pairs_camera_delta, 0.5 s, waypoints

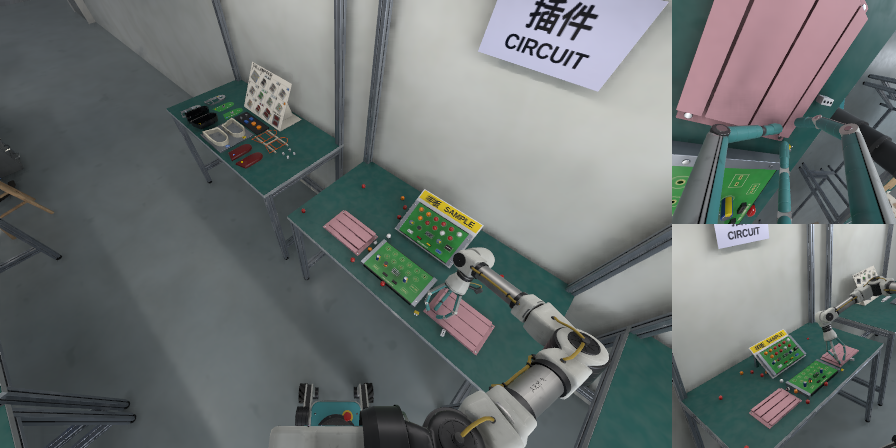R 397 348 1101, -33 78 54, -62 25 -74, 27, tips 0 -9 195, 21 13 200, -21 13 199. Base. Camera 1882, 0 -59 -81

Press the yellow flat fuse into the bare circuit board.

position x=+2 y=+2 z=+4 rotation rx=+0.0 ry=+0.1 rz=+0.0 grip=+18 thumb thumb_x=+0 thumb_y=-33 thumb_z=+8 index index_x=-2 index_y=-2 index_z=+0 middle middle_x=+1 middle_y=-1 middle_z=+0 | base forward=+0 left=+0 turn_left=+0.0
